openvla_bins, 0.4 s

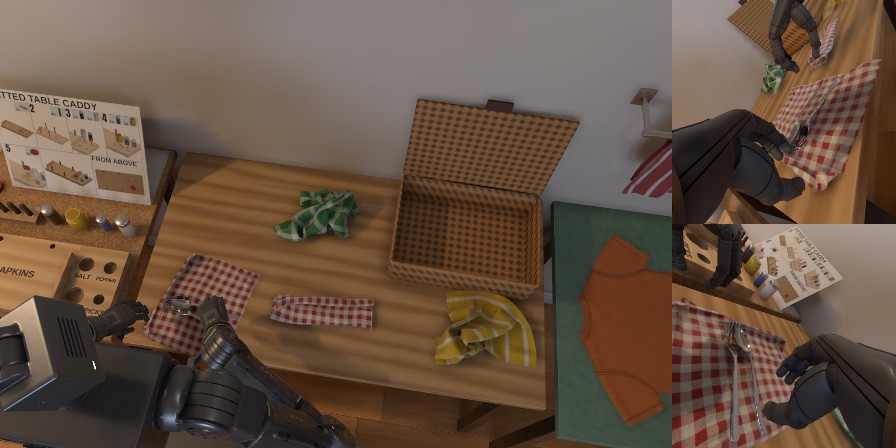R -304 233 1375, -4 24 97, -45 -87 20, 30, tips 12 18 104, 17 61 105, 3 61 105, -11 61 102, -23 63 92. L -493 248 1386, 12 26 96, -77 63 -7, 29, tips 13 -18 104, 18 -60 105, 3 -61 106, -10 -60 103, -23 -63 92. Base. Camera 1420, 1 -45 -89

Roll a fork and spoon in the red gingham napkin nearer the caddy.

125 142 129 126 121 93 95 128 128 128 128 128 128 128 128 128 128 128 128 128 128 128 135 133 130 130 138 172 91 128 128 128 128 128 128 128 128 128 128 128 128 128 128 128 128 128 128
